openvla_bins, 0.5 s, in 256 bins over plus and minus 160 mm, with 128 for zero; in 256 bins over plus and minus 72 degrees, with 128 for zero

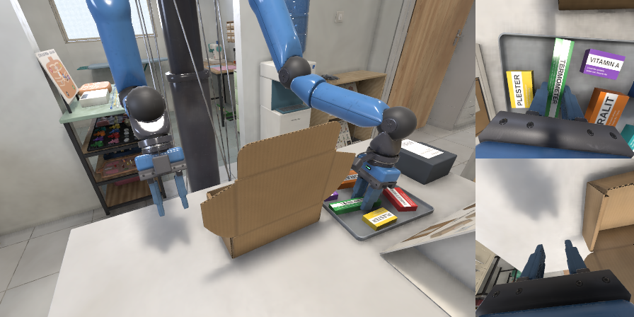R -143 104 498, 22 97 12, 92 -25 32, 40. L 339 115 619, -8 88 48, -21 -48 85, 29. Base. Camera 1234, -5 -86 -51

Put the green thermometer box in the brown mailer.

128 128 128 128 128 128 110 126 98 111 128 128 128 61 128 128 128
